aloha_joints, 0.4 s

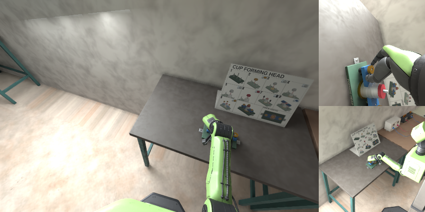R joints 10 -2 93 -58 -42, 570 -165 70, 24 -37 -90, 84 54 0, 23, tips 15 20 124, 15 73 126, 7 44 74, -10 41 66. Torso joints 803. Base. Camera 123 19 752, 60 15 -78, 25 -97 0
[0.177, -0.029, 1.615, -1.018, -0.727, 0.24, 0.015, 0.020, 0.124, 0.015, 0.073, 0.126, 0.007, 0.044, 0.074, -0.010, 0.041, 0.066, 0.803, 0.000, 0.000, 0.000]

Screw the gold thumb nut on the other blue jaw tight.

[0.178, -0.028, 1.615, -1.019, -0.725, 0.13, 0.015, 0.028, 0.125, 0.015, 0.064, 0.126, 0.006, 0.044, 0.074, -0.010, 0.041, 0.065, 0.803, 0.000, 0.000, 0.000]
